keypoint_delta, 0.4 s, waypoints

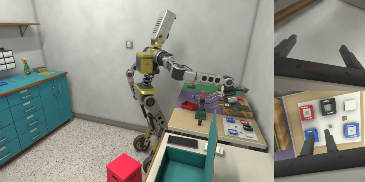R 615 513 984, 35 93 -10, -29 0 -96, 27. L 164 871 1881, 83 51 22, -54 64 55, 110. Base. Camera 1412, 0 35 94, 100 0 0

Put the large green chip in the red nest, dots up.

R509549403493501501494501500 L500500500 B500500500
